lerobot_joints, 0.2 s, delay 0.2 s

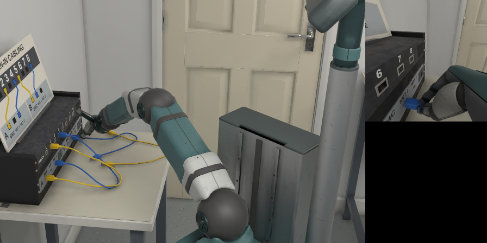R joints 105 60 64 2 53, -120 -793 56, 35 -54 -76, -82 -58 4, 0, tips 13 43 124, 18 51 126, 6 44 69. Torso joints 595. Base. Camera 840 637 949, -64 -63 -44, -70 71 1
{"j1.pos": 105.3, "j2.pos": 60.0, "j3.pos": 63.6, "j4.pos": 2.4, "j5.pos": 52.9, "grip.pos": 0, "thumb_x.pos": 12.8, "thumb_y.pos": 42.7, "thumb_z.pos": 124.0, "index_x.pos": 17.6, "index_y.pos": 51.4, "index_z.pos": 125.7, "middle_x.pos": 6.0, "middle_y.pos": 44.0, "middle_z.pos": 69.2, "t1.pos": 595.4, "forward.pos": 0.0, "left.pos": 0.0, "turn_left.pos": 0.0}

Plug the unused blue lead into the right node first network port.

{"j1.pos": 104.5, "j2.pos": 61.2, "j3.pos": 61.2, "j4.pos": 3.6, "j5.pos": 53.0, "grip.pos": 0, "thumb_x.pos": 16.2, "thumb_y.pos": 53.5, "thumb_z.pos": 120.4, "index_x.pos": 19.3, "index_y.pos": 37.1, "index_z.pos": 120.1, "middle_x.pos": 6.0, "middle_y.pos": 44.0, "middle_z.pos": 64.5, "t1.pos": 595.5, "forward.pos": 0.0, "left.pos": 0.0, "turn_left.pos": 0.0}
